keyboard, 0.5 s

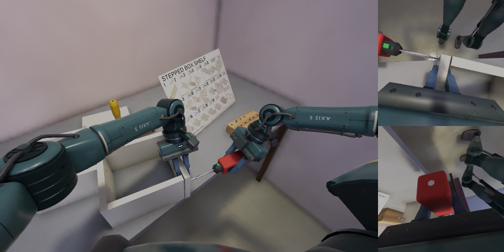R 137 490 354, -48 86 -18, 41 4 -91, 42. L -19 483 315, 15 93 -35, -91 -1 -41, 18. Base. Head -22 42. Camera 578, 0 67 74, 100 0 0

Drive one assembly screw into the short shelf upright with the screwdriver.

R> x10 L> x18
